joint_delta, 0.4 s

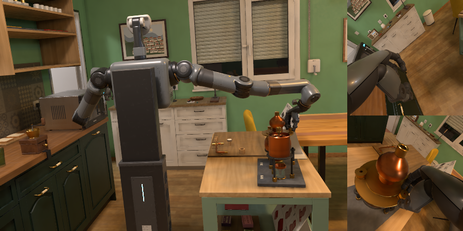R joints -20 67 41 41 99 -93 -85, 179 -756 1007, -5 13 -99, 92 38 1, 27, tips 16 25 123, 25 68 125, 6 68 125, -13 40 67. L joints 10 38 10 126 39 -97 13, 521 351 1167, 0 0 -100, -100 9 0, 17, tips 17 -23 108, 26 -69 109, 6 -44 75, -13 -40 67. Torso joints 810. Base. Camera -1575 -388 1464, 97 14 -20, 13 -99 -8

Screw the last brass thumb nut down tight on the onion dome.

R410446565616515586703487t500505501i500496500m500495500r500500501 L500500501500501500500500t500501500i500500500m500500500r500500499 B500500500
